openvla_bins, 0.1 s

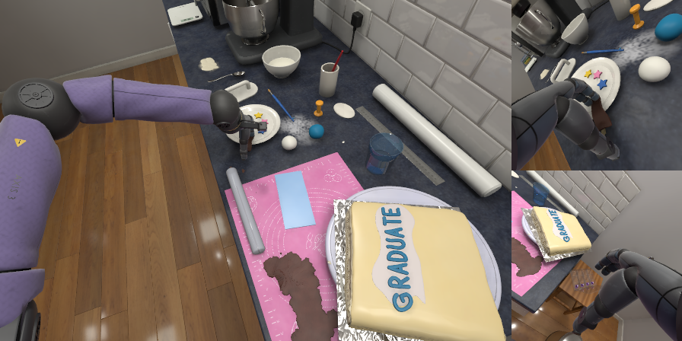R 78 288 203, 11 59 80, 94 -32 11, 83, tips 17 -11 104, 26 92 107, 7 92 107. L -26 -75 729, 9 69 72, -10 72 -68, 80, tips 16 8 105, 26 -88 107, 7 -88 107. Camera 566, -11 -59 -80

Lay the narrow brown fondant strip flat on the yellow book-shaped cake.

128 128 128 128 128 128 255 128 128 128 128 128 128 128 128 128 128 127 128 128 128 128 245 128 128 128 128 128 128 128 128 128
